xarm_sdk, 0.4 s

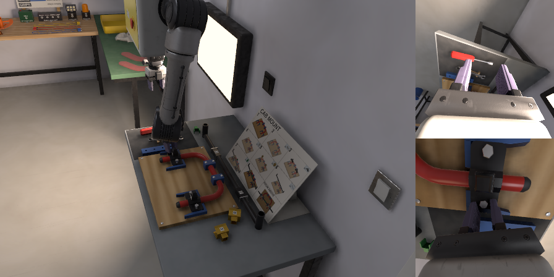R 50 -9 51, 8 -29 -95, -97 -25 -1, 23. L 62 320 207, 0 0 -100, 99 16 0, 50. Base. Camera -266 -1189 993, 31 75 -58, 94 -35 6
right.set_servo_cartesian([49.7, -8.6, 51.0, -179.6, -17.6, -75.6])
right.set_gripper_position(211)
left.set_servo_cartesian([62.4, 320.4, 207.0, 179.8, 0.2, 99.5])
left.set_gripper_position(454)
base.move(0.0, 0.0, 0.0)

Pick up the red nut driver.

right.set_servo_cartesian([49.1, -8.7, 54.9, -179.6, -17.6, -75.6])
left.set_servo_cartesian([62.3, 317.4, 202.0, 179.8, 0.2, 102.5])
left.set_gripper_position(237)
base.move(0.0, -0.1, 0.0)
